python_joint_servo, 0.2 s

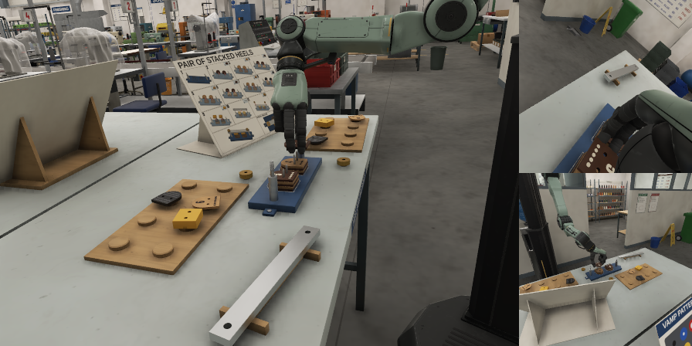R joints 66 26 66 37 -97 -95, 401 -426 87, 0 0 -100, 84 54 0, 47, tips 19 23 149, 31 90 150, 8 89 149, -13 52 67. Torso joints 830. Base. Camera 1080 126 368, -65 -66 -38, -69 72 -7
arm.servo_j([1.150, 0.462, 1.160, 0.644, -1.700, -1.660])
arm.gripper.move(0.047)
arm.move_thumb(0.019, 0.023, 0.149)
arm.move_index(0.031, 0.090, 0.150)
arm.move_middle(0.008, 0.089, 0.149)
arm.move_ring(-0.013, 0.052, 0.067)
torso.move(0.830)
base.move(0.000, 0.000, 0.000)

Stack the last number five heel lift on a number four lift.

arm.servo_j([1.148, 0.465, 1.151, 0.643, -1.691, -1.658])
arm.gripper.move(0.033)
arm.move_thumb(0.020, 0.037, 0.146)
arm.move_index(0.030, 0.082, 0.149)
arm.move_middle(0.008, 0.083, 0.148)
